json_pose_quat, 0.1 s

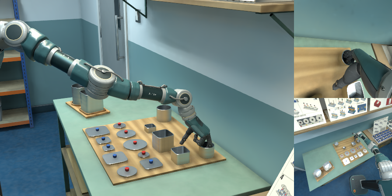R 93 -825 863, 11 20 -97, -23 -95 -22, 86, tips 15 -12 123, 19 101 125, 3 77 124, -9 38 59, -21 38 55. Base. Camera -1220 -683 1510, 95 4 -32, 3 -100 -2
{"arm": {"position": [0.093, -0.825, 0.863], "rotation": [0.106, -0.986, 0.120, -0.041], "gripper": 0.086, "thumb": [0.015, -0.012, 0.123], "index": [0.019, 0.101, 0.125], "middle": [0.003, 0.077, 0.124], "ring": [-0.009, 0.038, 0.059], "little": [-0.021, 0.038, 0.055]}, "base": [0.000, 0.000, 0.000]}

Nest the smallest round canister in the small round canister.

{"arm": {"rotation": [0.108, -0.986, 0.120, -0.041], "index": [0.021, 0.107, 0.124], "middle": [0.003, 0.071, 0.122], "ring": [-0.010, 0.038, 0.059]}}
